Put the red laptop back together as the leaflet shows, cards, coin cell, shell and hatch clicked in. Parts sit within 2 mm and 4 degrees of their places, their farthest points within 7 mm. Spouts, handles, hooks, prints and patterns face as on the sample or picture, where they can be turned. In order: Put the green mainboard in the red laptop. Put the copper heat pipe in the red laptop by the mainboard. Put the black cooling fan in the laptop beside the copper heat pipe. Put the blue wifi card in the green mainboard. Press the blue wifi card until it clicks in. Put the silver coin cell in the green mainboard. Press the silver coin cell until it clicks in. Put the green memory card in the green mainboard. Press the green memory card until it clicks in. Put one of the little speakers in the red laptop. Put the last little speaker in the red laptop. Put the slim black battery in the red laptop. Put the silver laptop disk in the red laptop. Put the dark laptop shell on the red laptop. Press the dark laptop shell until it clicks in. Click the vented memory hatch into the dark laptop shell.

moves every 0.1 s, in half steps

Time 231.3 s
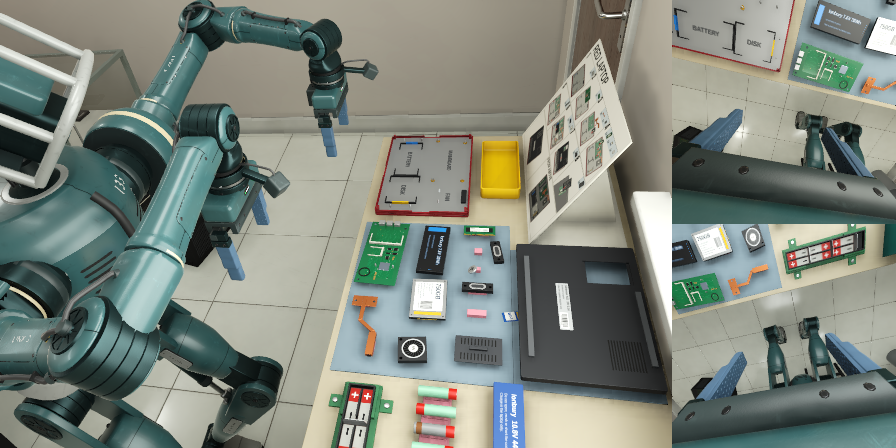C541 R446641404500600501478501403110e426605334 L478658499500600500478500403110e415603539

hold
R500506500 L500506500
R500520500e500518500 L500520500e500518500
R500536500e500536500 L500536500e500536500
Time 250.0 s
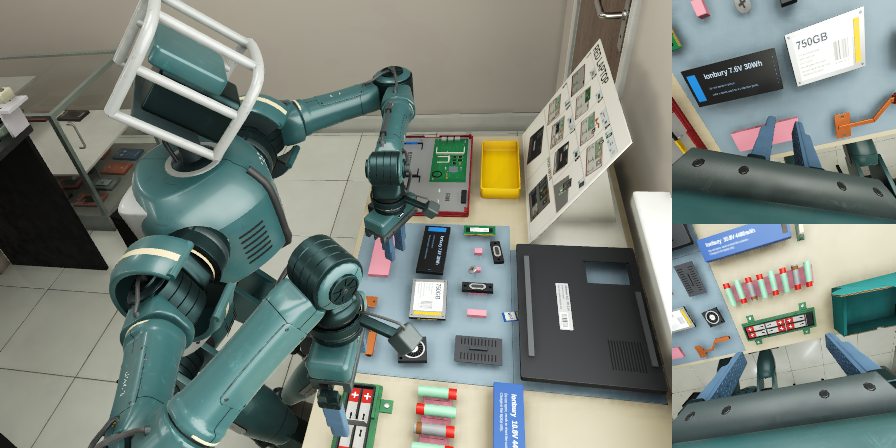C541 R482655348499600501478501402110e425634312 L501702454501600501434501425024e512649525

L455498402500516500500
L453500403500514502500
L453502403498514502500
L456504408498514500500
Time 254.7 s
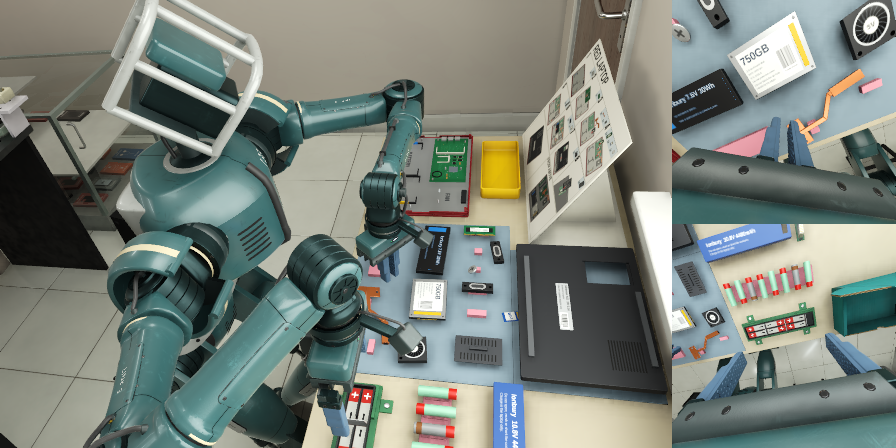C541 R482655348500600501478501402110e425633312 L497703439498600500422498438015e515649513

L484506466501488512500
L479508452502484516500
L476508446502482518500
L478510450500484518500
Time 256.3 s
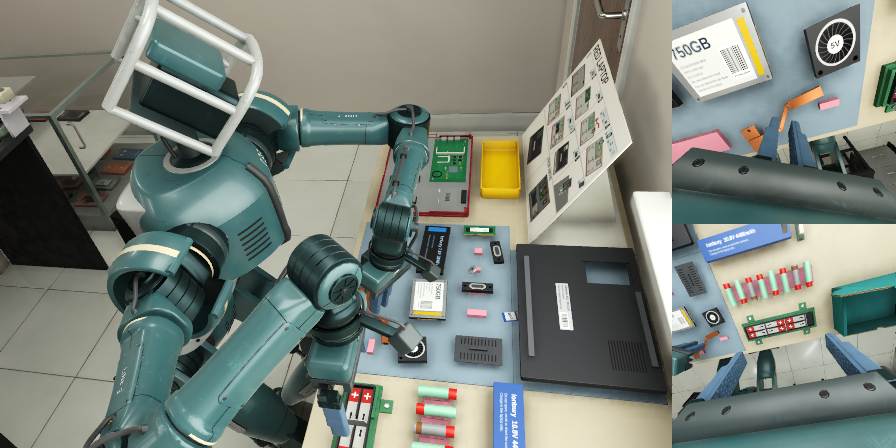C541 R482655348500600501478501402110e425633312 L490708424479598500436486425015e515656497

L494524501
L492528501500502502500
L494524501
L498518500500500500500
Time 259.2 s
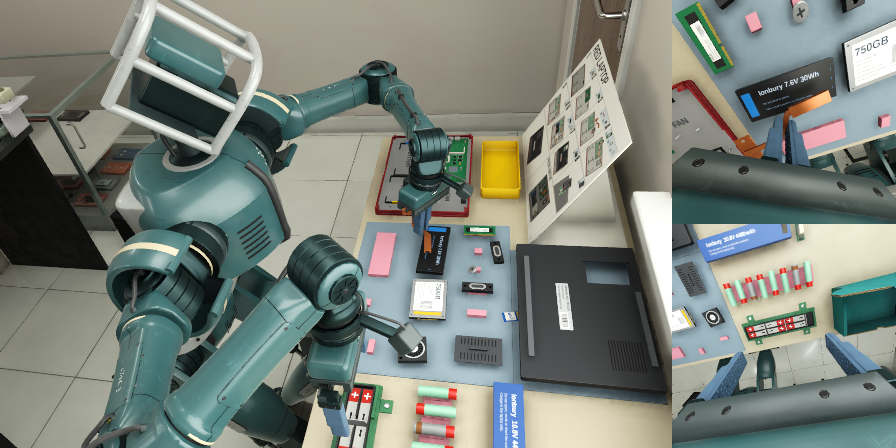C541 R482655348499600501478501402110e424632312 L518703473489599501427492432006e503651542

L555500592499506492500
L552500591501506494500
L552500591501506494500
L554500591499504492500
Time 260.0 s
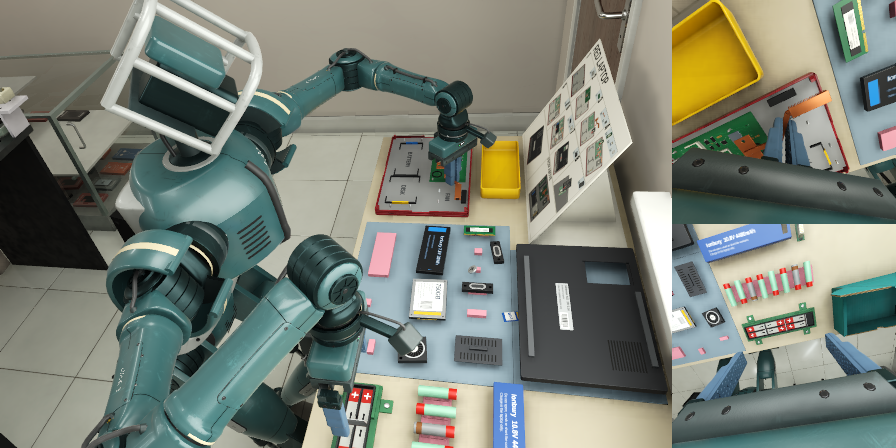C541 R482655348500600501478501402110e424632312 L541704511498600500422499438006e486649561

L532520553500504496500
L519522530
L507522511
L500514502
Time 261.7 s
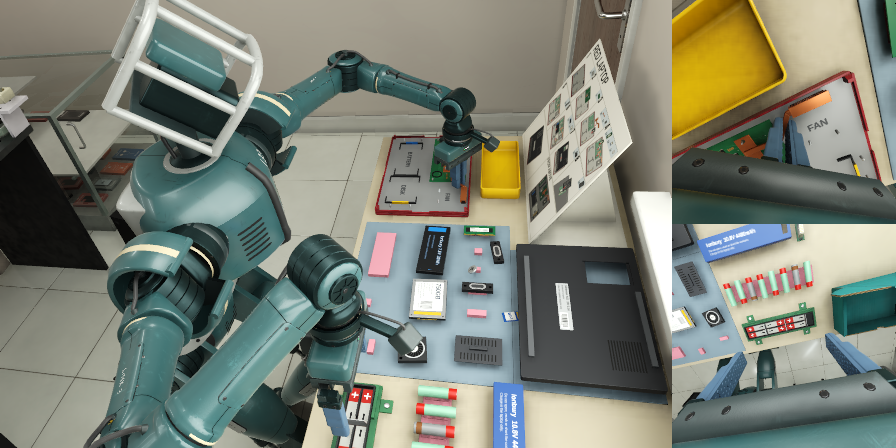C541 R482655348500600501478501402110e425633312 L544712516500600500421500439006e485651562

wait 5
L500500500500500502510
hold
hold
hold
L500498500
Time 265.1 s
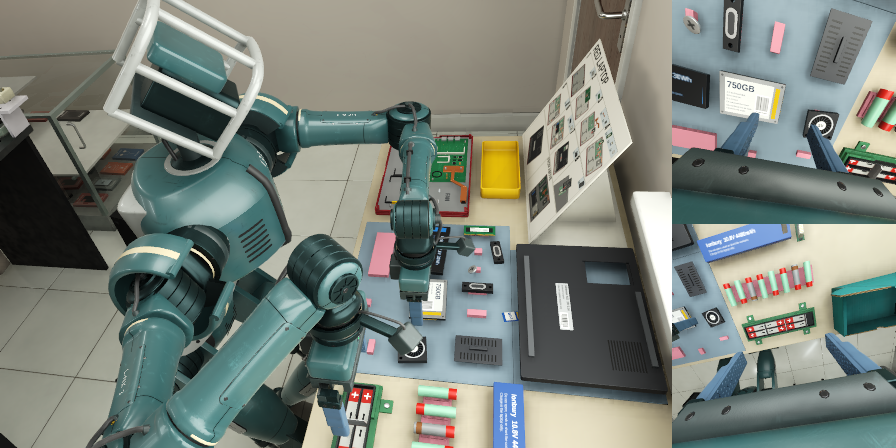C541 R482655348499600501478501402110e425634312 L508701414500600501481501402067e515651488

L473516421498484500500
L479526440498488498500e484508443
L490528469e491504473
L497522488e497506490
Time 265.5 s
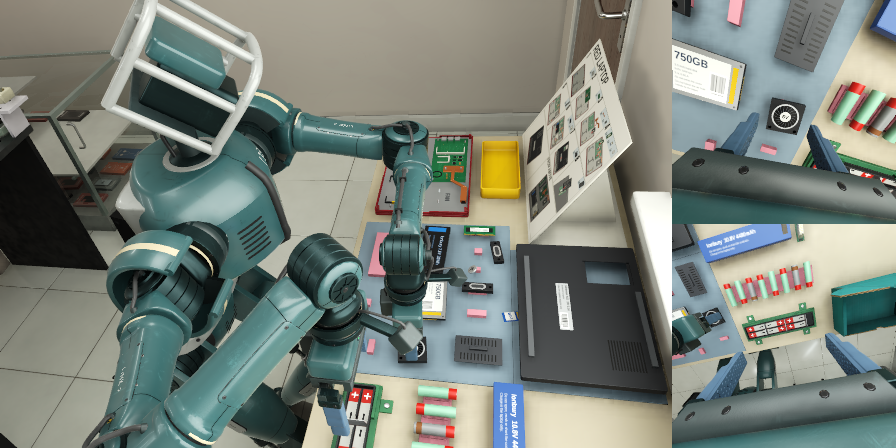C541 R482654348500600501478501402110e425632312 L504706401500600500490500400067e512652475

L500514500
hold
hold
hold
hold
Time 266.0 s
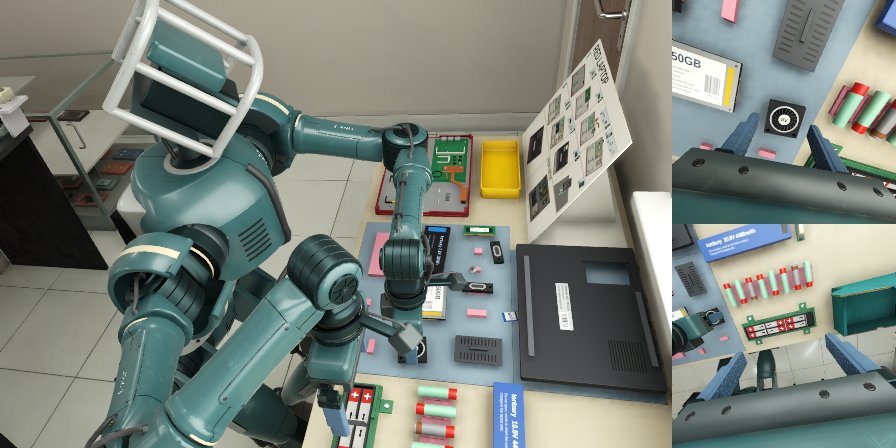C541 R482655348500600501478501402110e425633312 L504708401500600500490500401067e512653475

hold
hold
L500510500
L500520500500498502500
L500524500
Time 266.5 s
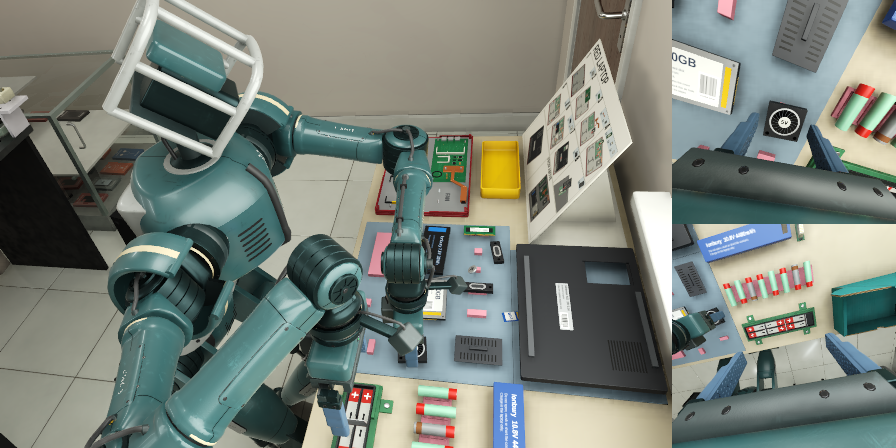C541 R482655348500600501478501402110e425633312 L504710401499600500491500400067e512654475

L500520500
L500512500
hold
hold
L498500500500500500478
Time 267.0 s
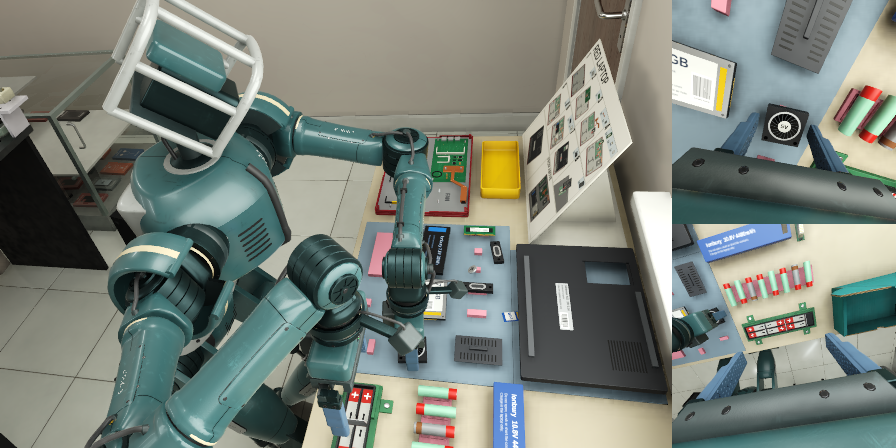C541 R482655348500600501478501402110e425633312 L504712401499600500491500400067e512656475

hold
hold
hold
hold
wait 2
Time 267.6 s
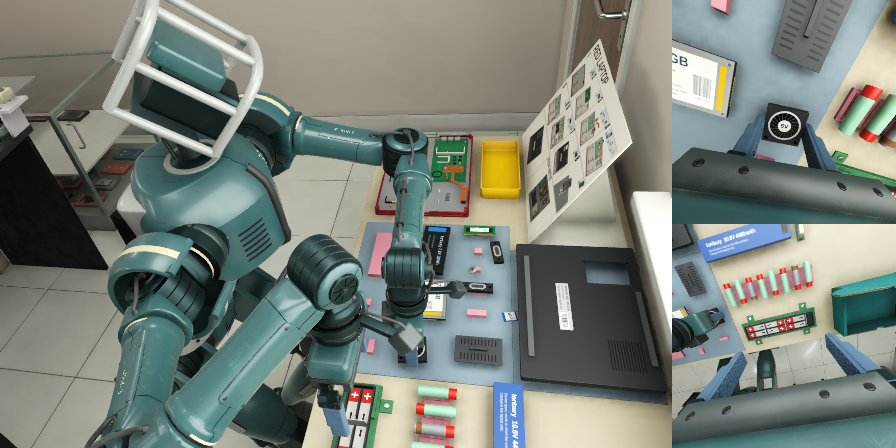C541 R482655348500600501478501402110e425633312 L504712401499600500491500400051e512656475

L500490500
L502478502
L503464510
L507456523500502500500
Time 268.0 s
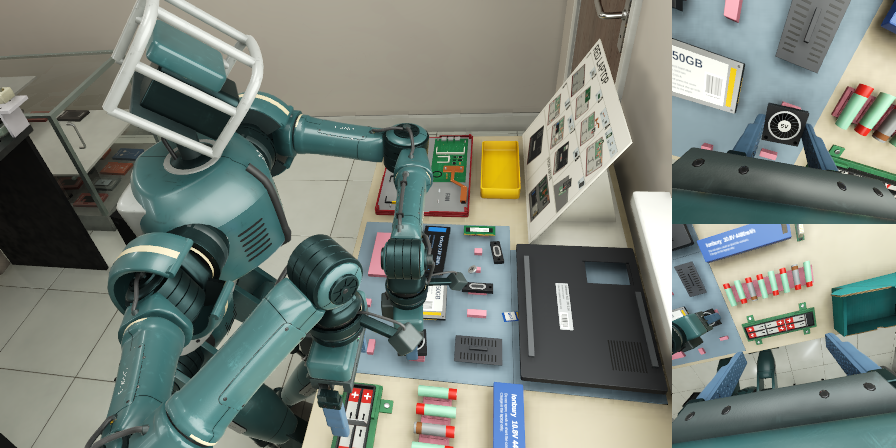C541 R482655348500600501478501402110e425633312 L504708402500600500491500400051e512654476

L516464551
L525480578500502500500
L529492593500504500500e515494597
L529498601e509492598
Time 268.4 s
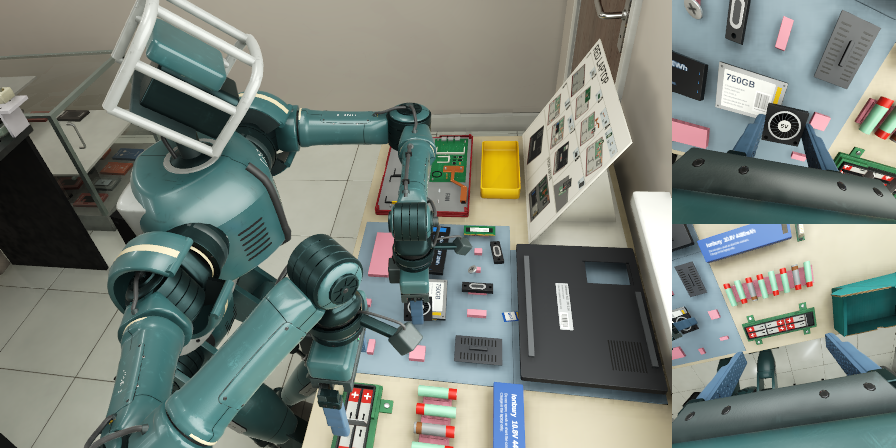C541 R482655348500600501478501402110e425633312 L509703417500600499488499401051e515651491

L530502605502502502500
L532500603502504502500
L532498603
L530500603500504500500
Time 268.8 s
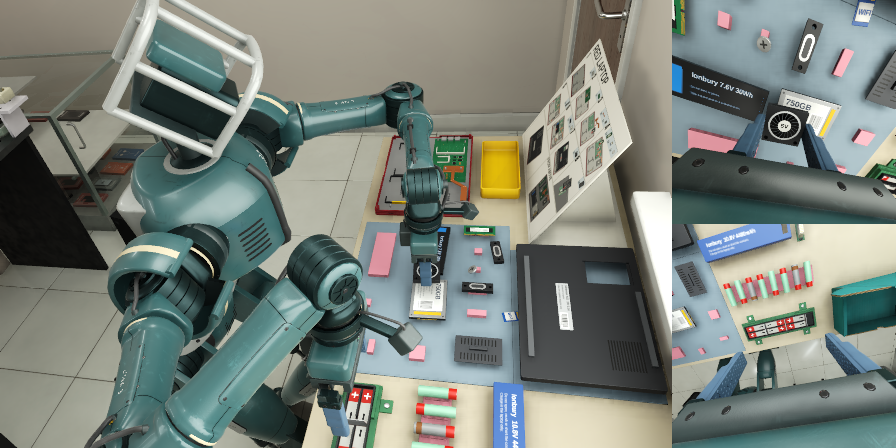C541 R482655348500600501478501402110e425633312 L515703439500600500486500401051e515651514

L530502605
L532500603502502500500e466490594
L532500603502504500500
L532500603
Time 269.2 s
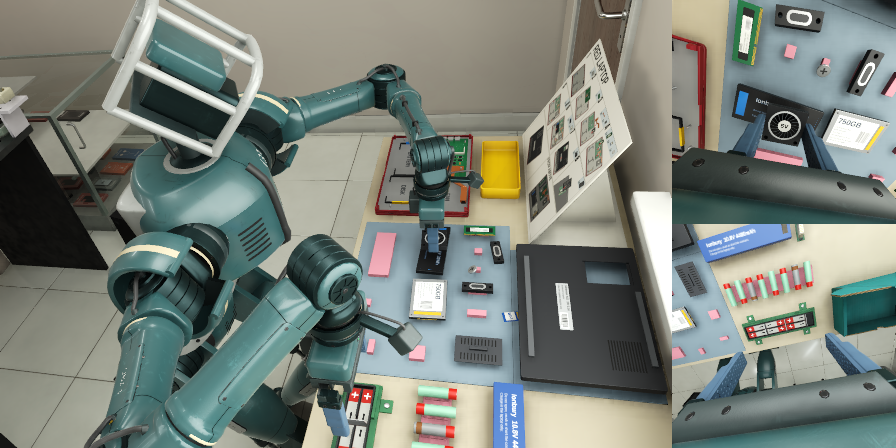C541 R482655348500600501478501402110e425633312 L522703461500600500483500401051e507650535

L532500603500502500500
L529500601500504500500
L530500603
L529500601502504500500
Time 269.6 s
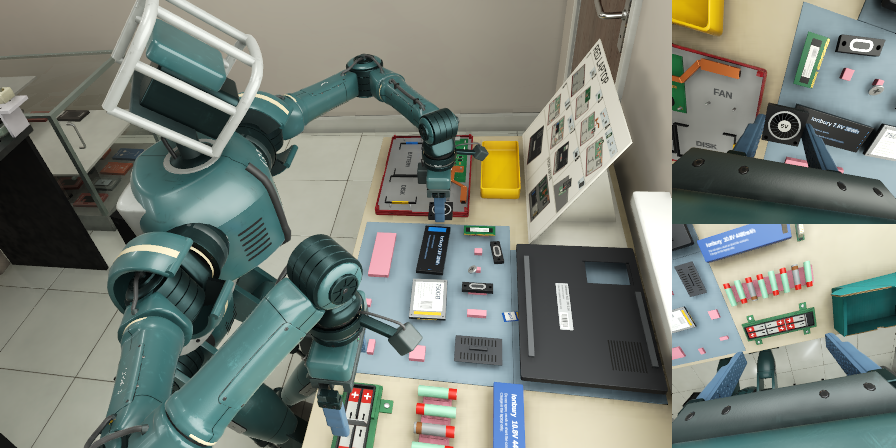C541 R482655348500600501478501402110e425633312 L530703487500600500481500402051e496650551

L532502603e449492550
L529506595500502500500e454488541
L523516578500502500500
L516526557
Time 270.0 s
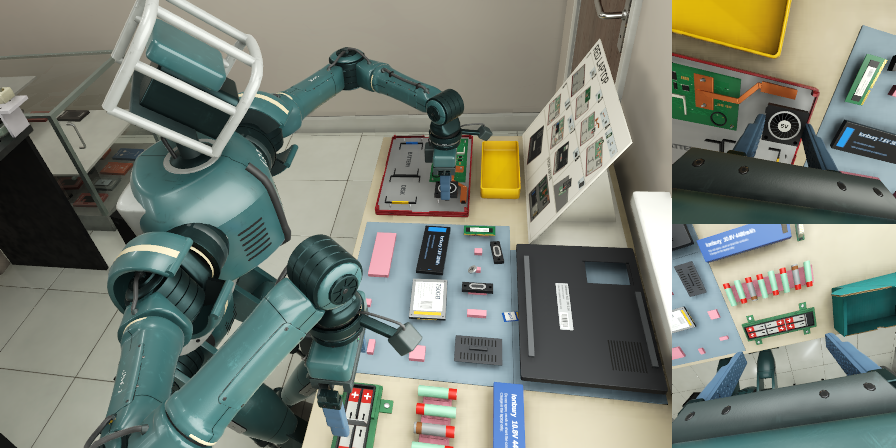C541 R482655348500600501478501402110e425633312 L535705505500600500479500402051e486649561

L510528531
L503524512
L500514500
hold
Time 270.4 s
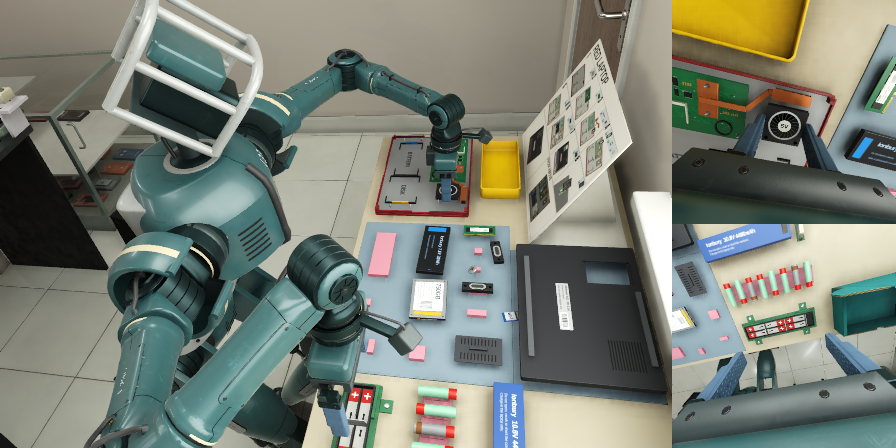C541 R482655348500600501478501402110e425633312 L536710508500600500479500402051e485650562

hold
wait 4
L500504500500502500500
L500508502
L500510502
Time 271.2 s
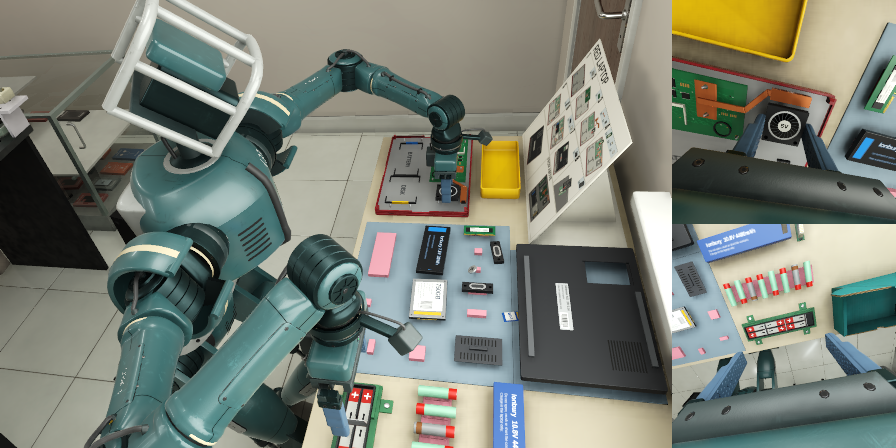C541 R482655348500600501478501402110e425633312 L536710508500600500478500402051e485650562

L500512500
L500512500
L500510500
L500504500500500498500
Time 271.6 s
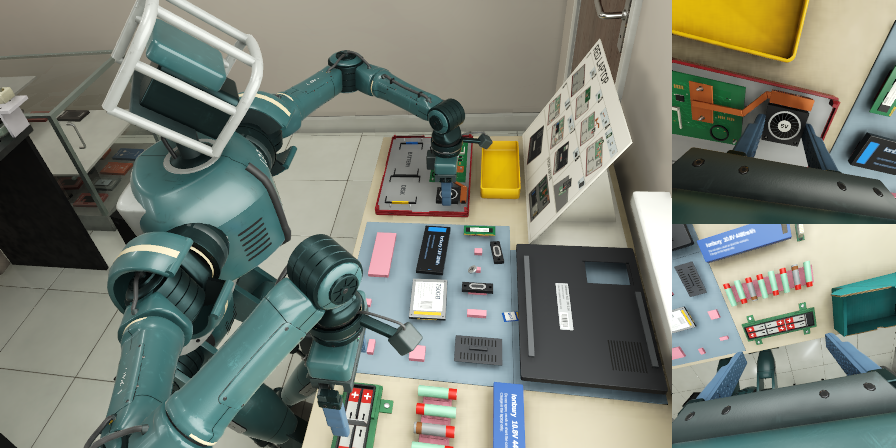C541 R482655348500600501478501402110e425633312 L536713508500600500478500402051e485651562

L498502500
hold
hold
L500502500
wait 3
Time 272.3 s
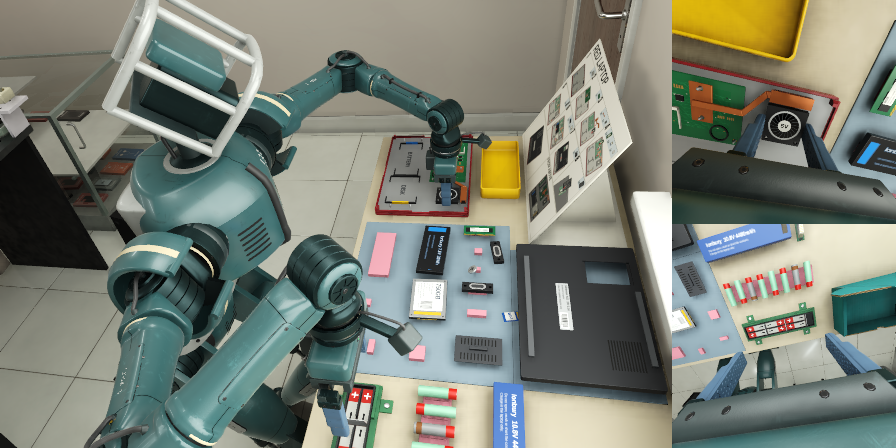C541 R482655348500600501478501402110e425633312 L536713508500600500478500402051e484651562

L500500500500500500510
L500500500500500500509
hold
hold
L500498500
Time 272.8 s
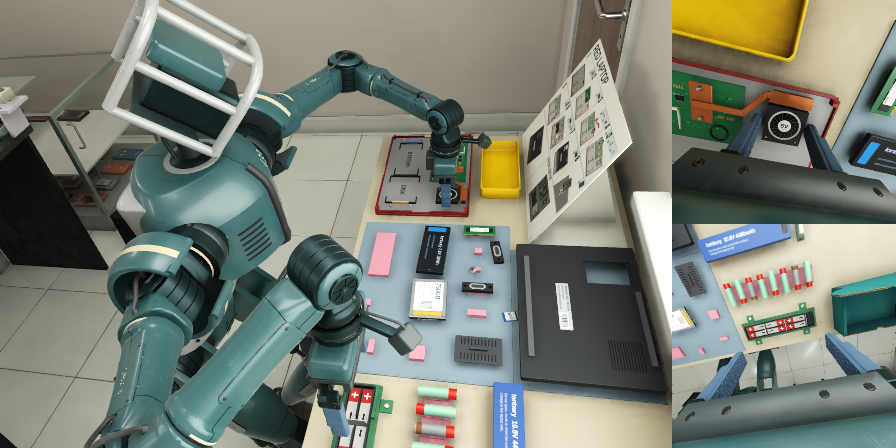C541 R482655348500600501478501402110e425633312 L536713508500600500478500402060e484651562

L500490500
L500480500
L502464496
L503452490500498500471
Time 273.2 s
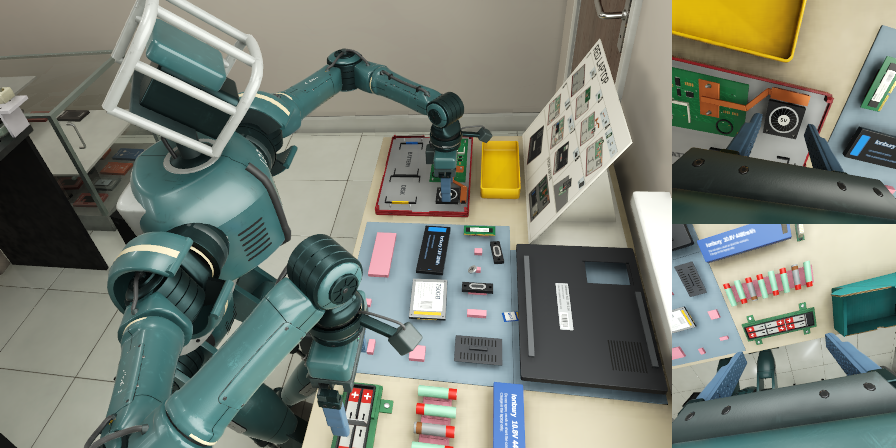C541 R482655348500600501478501402110e425633312 L536708508500600500478500402060e484650562

L504456467
L508470445500496502500
L513484420500494500500
L516496406500494500500
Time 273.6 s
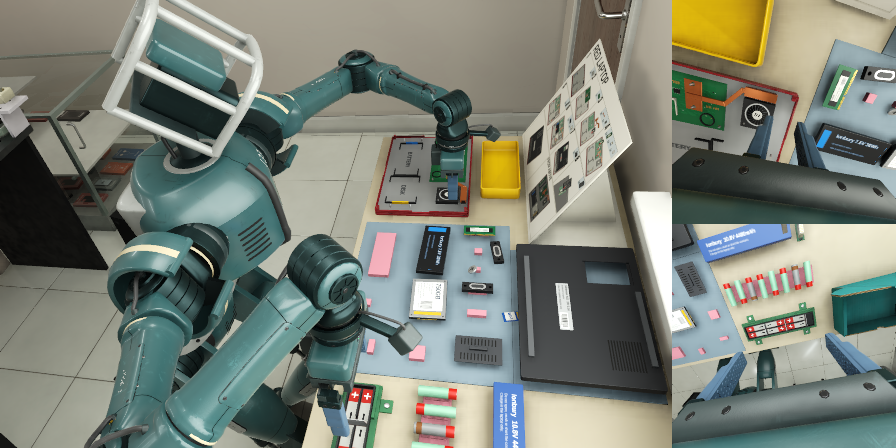C541 R482655348500600501478501402110e425633312 L538701494500600500482500402031e492649556

L517500399500494500500e561498435
L517500399500494500500
L517500399500494500500
L515500400500494500500
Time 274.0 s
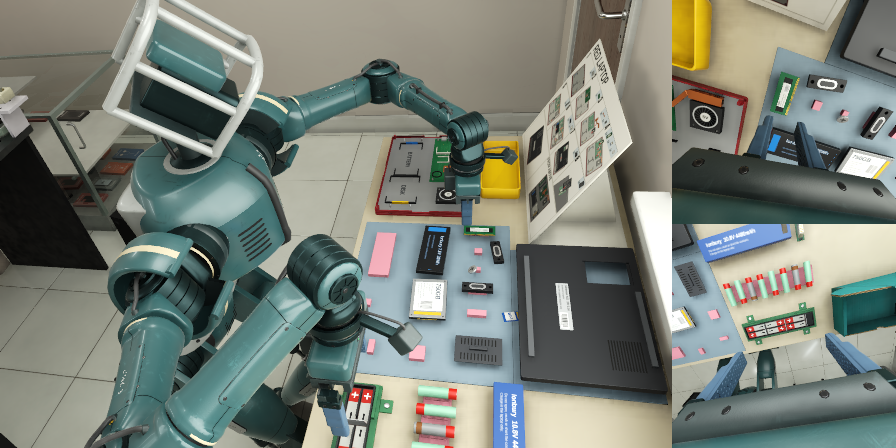C541 R482655348500600501478501402110e425633312 L542701472500600500486500401031e505649540

L515500402500492500500
L517500399498492498500
L517500401498494498500e531496414
L515500400500494500500
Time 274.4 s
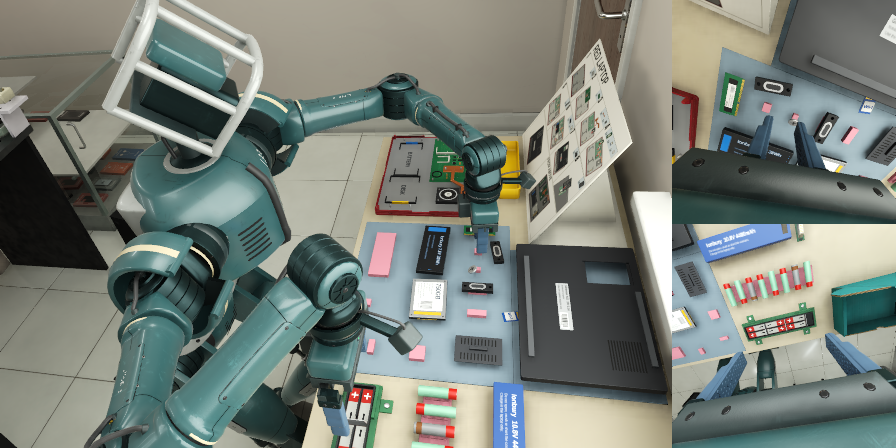C541 R482655348500600501478501402110e425633312 L545701453500600500491500400031e513650521

L517500398500494500500
L517502399500494498500
L515500402500494498500
L514500408500494500500
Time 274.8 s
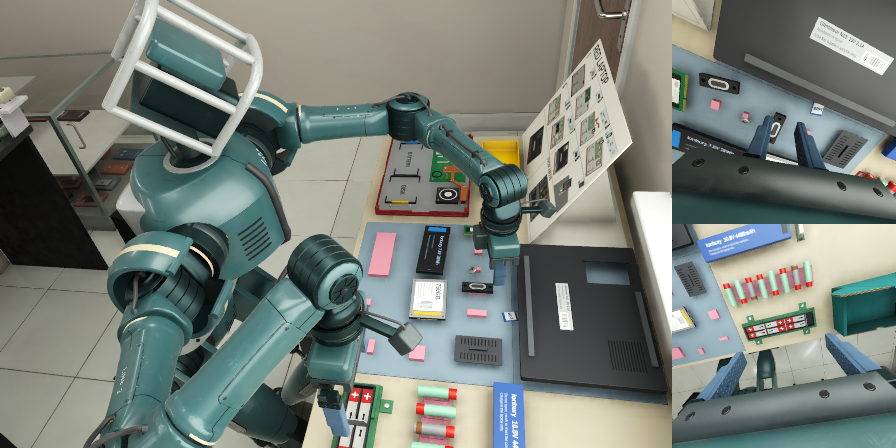C541 R482655348499600501478501402110e425633312 L548701429499600501496501400031e516649498

L513506420498494500500
L511512434498496498500
L508516463
L504516485
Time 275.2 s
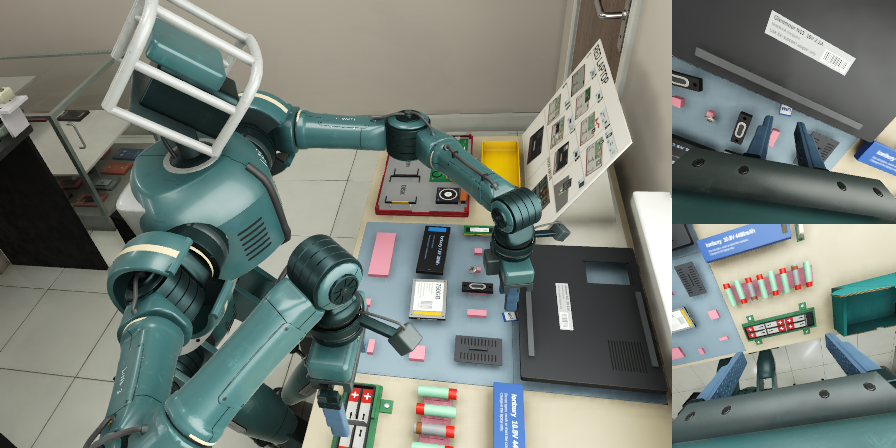C541 R482655348500600501478501402110e425633312 L550703417500600500499500400031e514650483

L502512496
hold
hold
hold
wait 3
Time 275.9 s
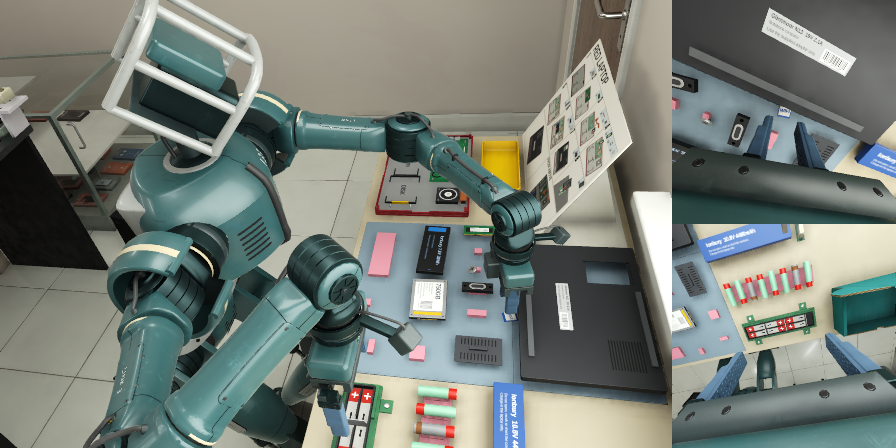C541 R482655348500600501478501402110e425633312 L550705417500600500499500400031e514651482

L500506500e500492502
L500514500500498500500e500498500
L500524500
L500534500
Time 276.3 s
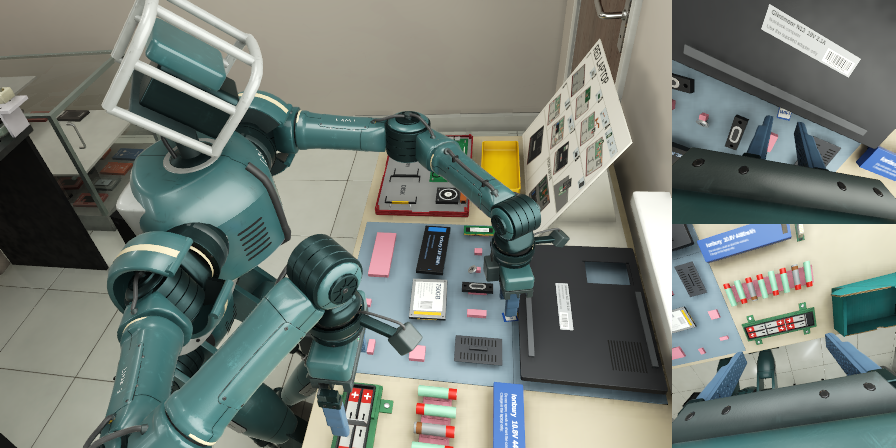C541 R482655348500600501478501402110e425633312 L550708417500600500500500400031e514651482

L500534500
L500526500
L500518500
L500514500
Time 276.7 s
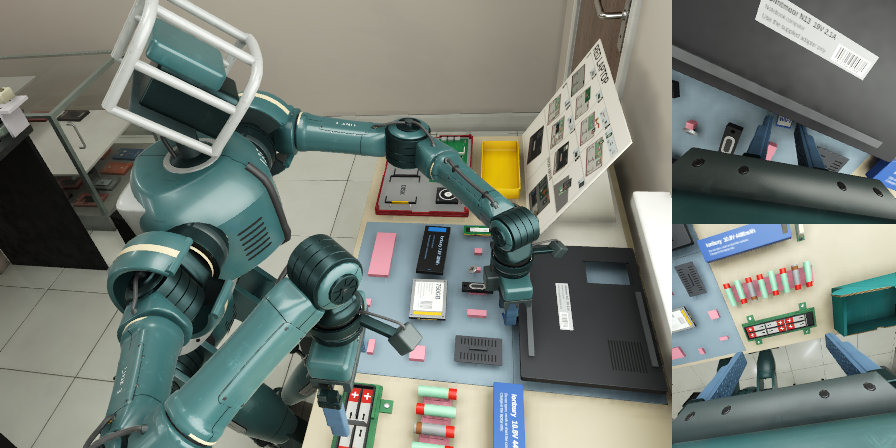C541 R482655348500600501478501402110e425633312 L550714417500600500500500400031e514655482

hold
hold
L500500500500500500489
hold
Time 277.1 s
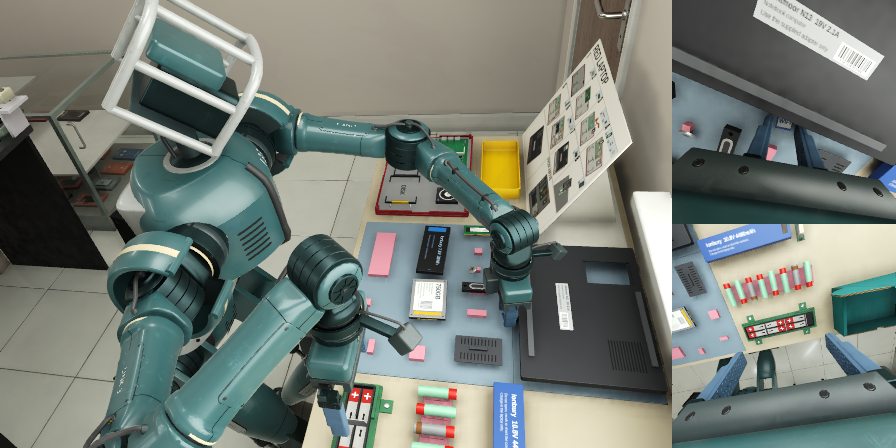C541 R482655348500600501478501402110e425633312 L550715417500600500500500400026e514655482

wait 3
L500502500
L500504500
hold
L500504500500500500493
hold
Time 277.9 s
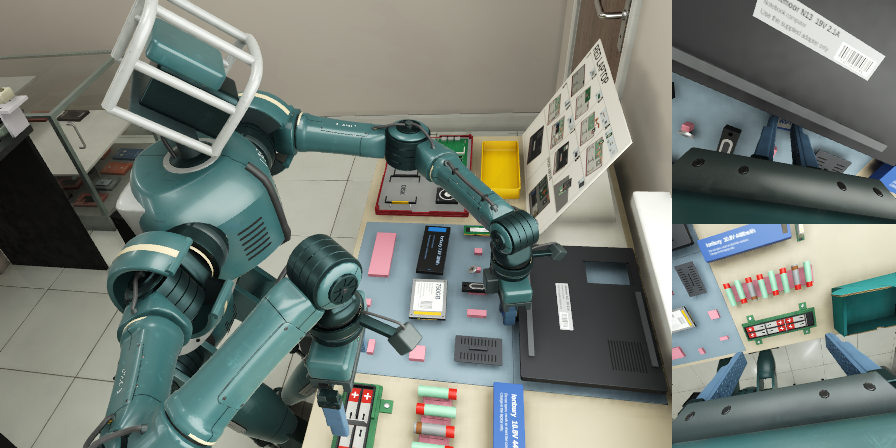C541 R482655348500600501478501402110e425633312 L550715417500600500500500400019e514655482

hold
hold
L500502500
L492500503
L484494504
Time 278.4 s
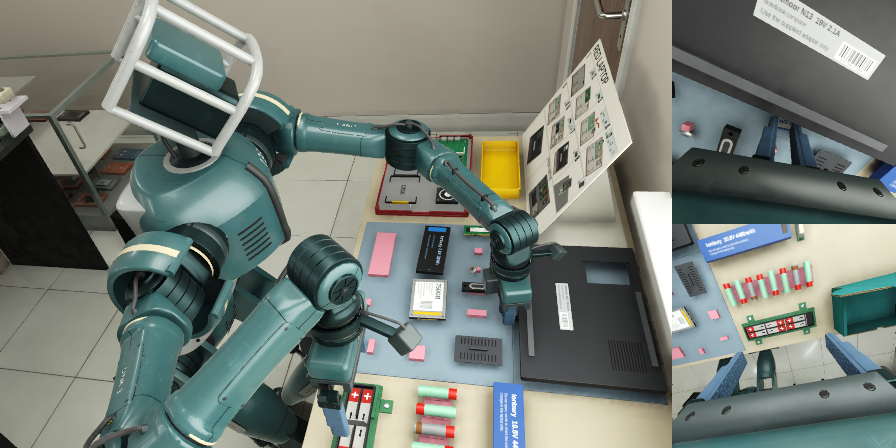C541 R482655348499600501478501402110e425633312 L549715417500600500500500400018e514655483

L480480504
L480466504
L487456510
L494454519
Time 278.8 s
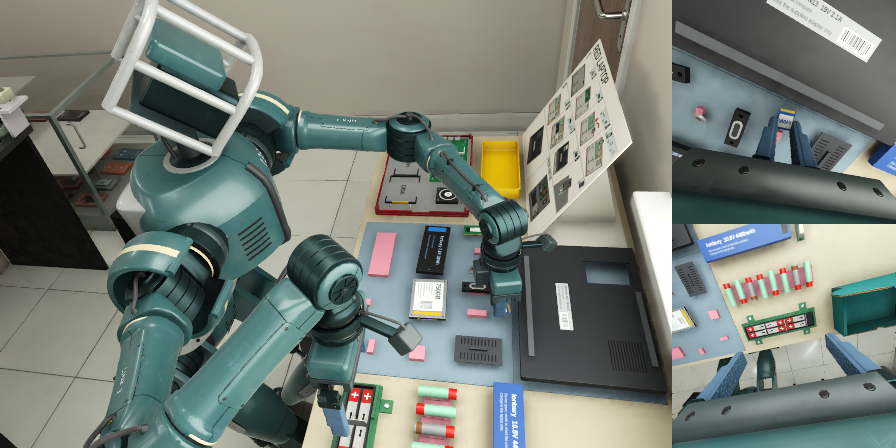C541 R482655348500600501478501402110e425633312 L546709418500600500500500400018e515653486

L497462543500502500500
L495478567500504502500e506486572
L494490589500504502500e504492588
L493498599500504500500e497496599
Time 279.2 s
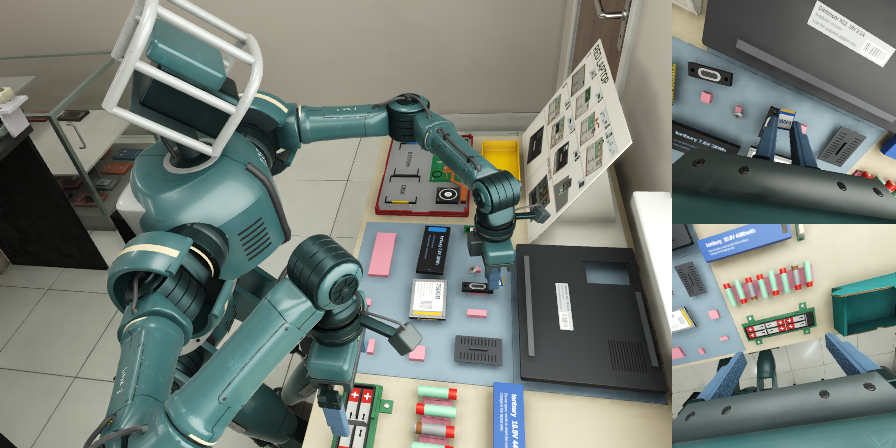C541 R482655348500600501478501402110e425633312 L545703431500600500497500400018e516650501

L491502604500506500500
L491500604502506502500
L492500606502506502500
L492500606
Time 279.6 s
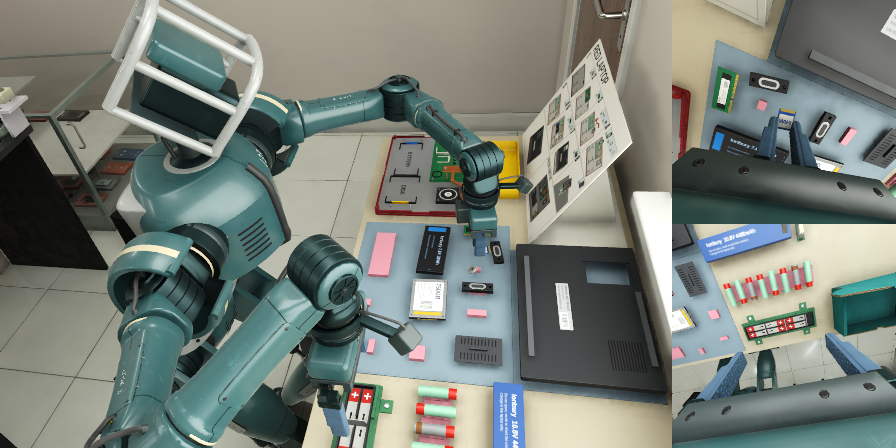C541 R482655348500600501478501402110e425633312 L543703454500600500493500400018e513650522

L491500604500504500500
L491500602500506502500
L491500604500506502500e455494580
L491500604500504500500e450488576
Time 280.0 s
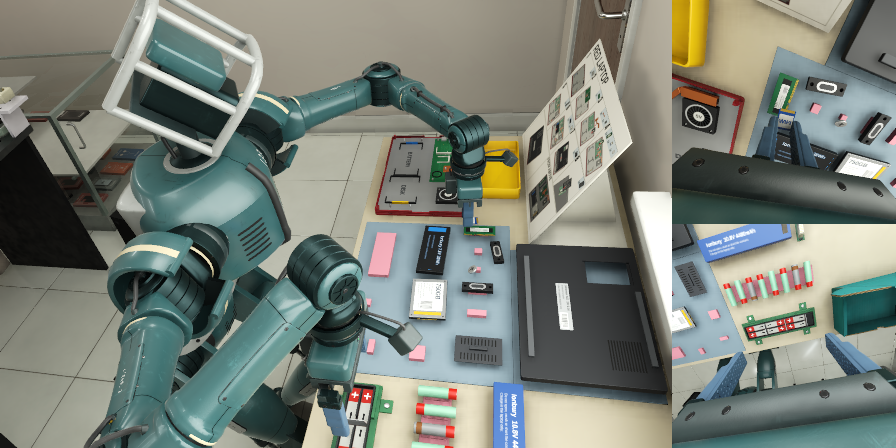C541 R482655348500600501478501402110e425633312 L541703476500600500489500401018e504650541

L494500605500504500500
L494502605502504500500
L491500604502506500500
L491500604
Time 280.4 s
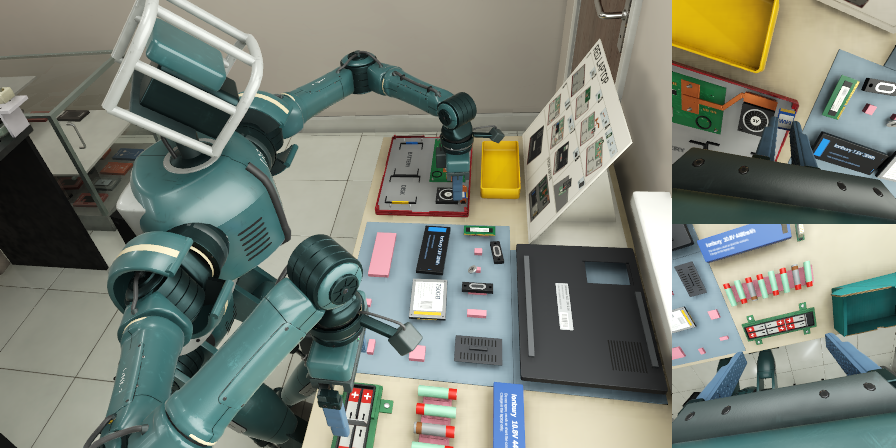C541 R482655348499600501478501402110e425633312 L540703499500600500486500401018e491649556

L491500604500504500500
L491500604500506500500
L493500603
L493500603500504500500
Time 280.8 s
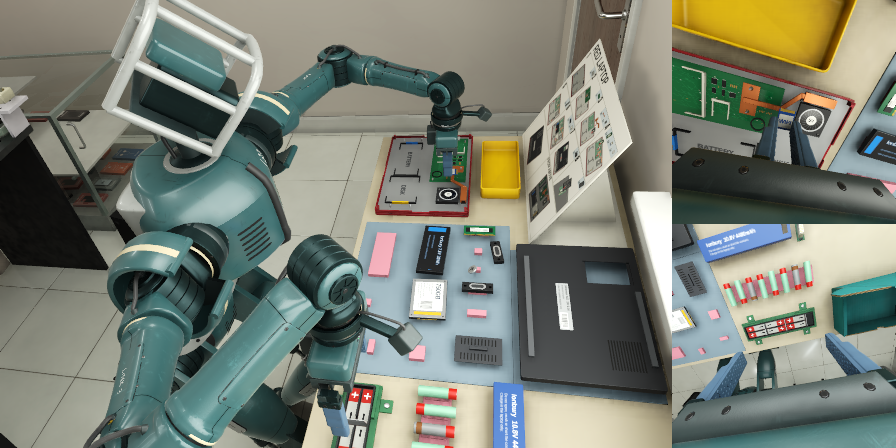C541 R482655348500600501478501402110e425633312 L538703522500600500482500402018e478648566

L493502599500506502500
L493506595
L493518577502504500500
L494528553
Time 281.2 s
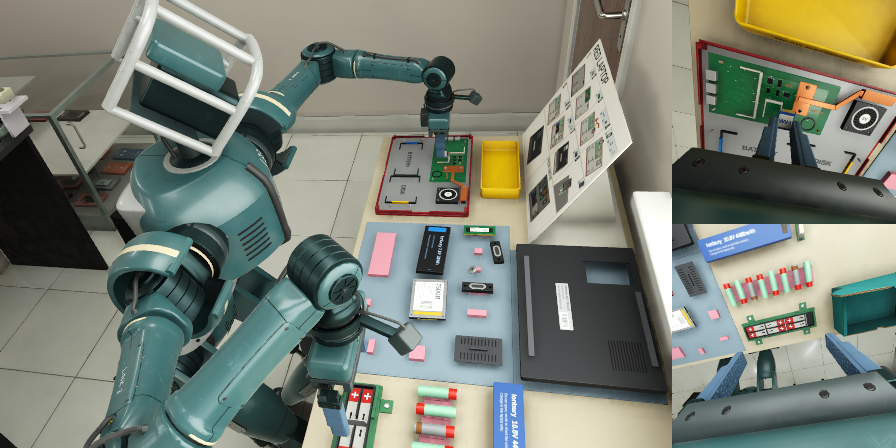C541 R482655348500600501478501402110e425633312 L537704540500600499480499402018e468647571

L499528528
L499524510
hold
L500504498
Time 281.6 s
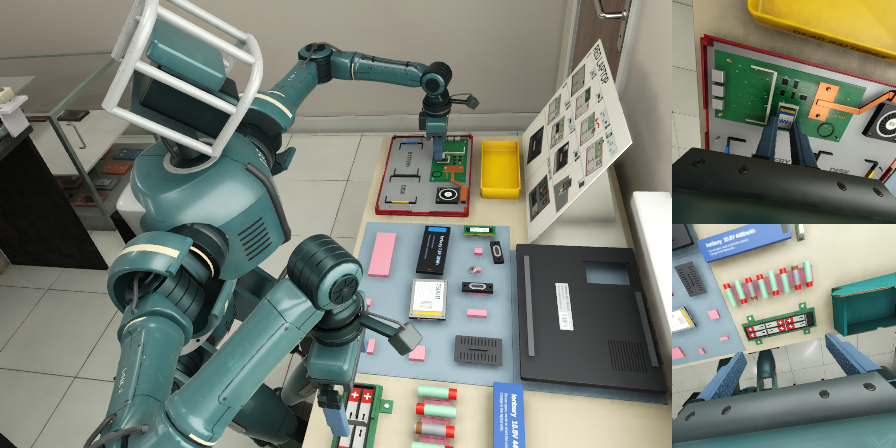C541 R482655348500600501478501402110e425633312 L537710545500600500479500402018e467648572

hold
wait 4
L502504500
L502510500
L500512500
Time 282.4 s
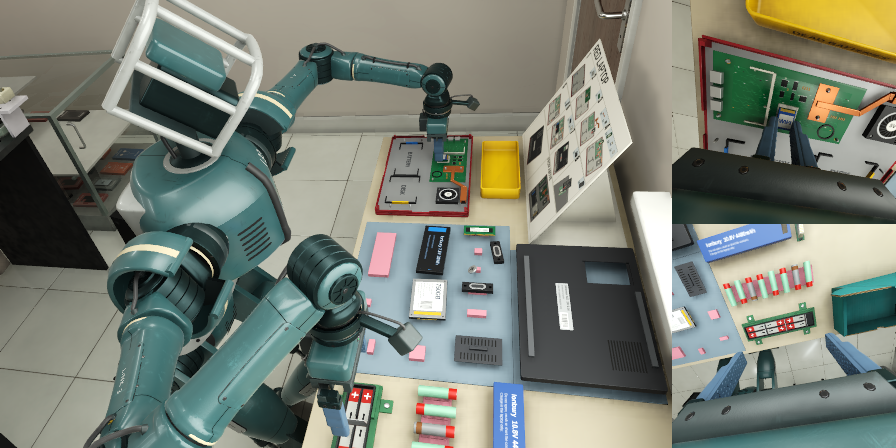C541 R482655348500600501478501402110e425633312 L537711545500600500479500402018e467648572

L500510500
L500508500
hold
hold
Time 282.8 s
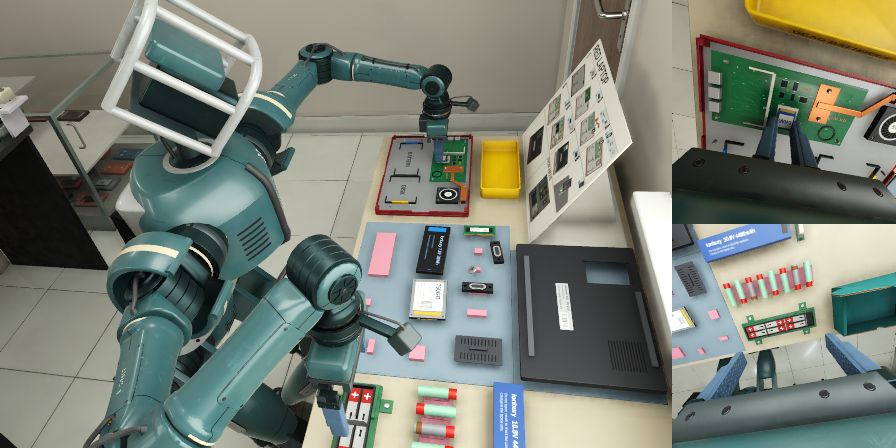C541 R482655348500600501478501402110e425633312 L537711545501600500479500402018e467648572

hold
hold
L500502500
L500498500
hold
